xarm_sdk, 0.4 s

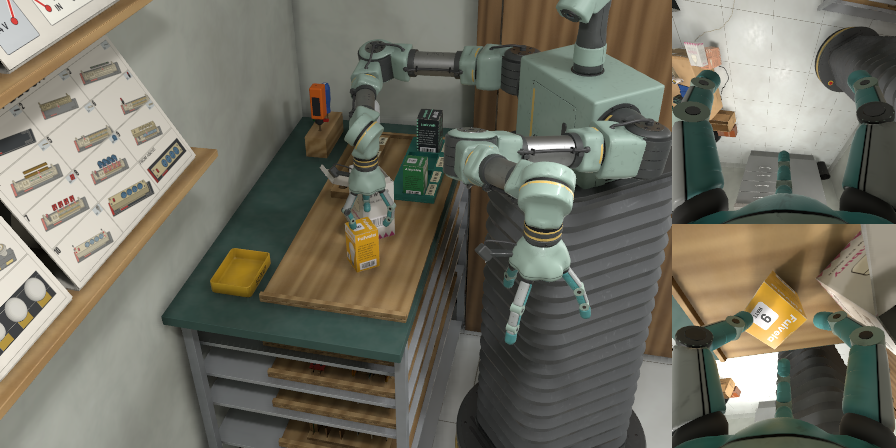R 452 -232 144, -1 0 -100, -98 -22 1, 76, tips 0 -47 146, 39 23 147, -39 23 147. L 424 439 356, 0 0 -100, 0 -100 0, 142, tips 0 82 147, 71 -41 147, -71 -41 147. Base. Camera 1047 1276 1241, -26 -78 -57, -93 36 -6
right.set_servo_cartesian([452.5, -231.8, 144.2, 179.6, 0.0, -77.5])
right.set_gripper_position(455)
right.move_thumb(0.0, -47.1, 146.4)
right.move_index(39.4, 22.7, 146.8)
right.move_middle(-39.5, 22.8, 146.8)
left.set_servo_cartesian([424.3, 438.6, 356.4, 180.0, 0.1, 0.0])
left.set_gripper_position(850)
left.move_thumb(0.0, 82.0, 146.6)
left.move_index(71.1, -41.0, 146.5)
left.move_middle(-71.1, -41.0, 146.5)
base.move(0.0, 0.0, 0.0)

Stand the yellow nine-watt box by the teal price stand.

right.set_servo_cartesian([472.6, -228.8, 140.3, 179.5, 0.2, -58.4])
right.set_gripper_position(518)
right.move_thumb(0.0, -50.7, 146.4)
right.move_index(44.1, 25.9, 146.8)
right.move_middle(-44.3, 25.8, 146.9)
left.set_servo_cartesian([423.7, 438.8, 356.6, 180.0, 0.1, 0.0])
base.move(-0.1, -0.1, 0.0)
